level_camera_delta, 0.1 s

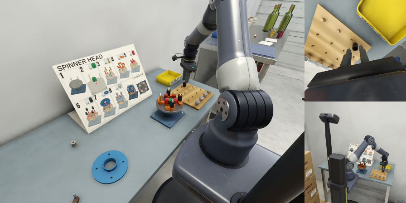R 221 451 843, 0 100 0, -26 0 97, 26. Base. Camera 1314, 2 60 80, 100 -3 0

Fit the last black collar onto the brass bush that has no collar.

R500504500 B500500500
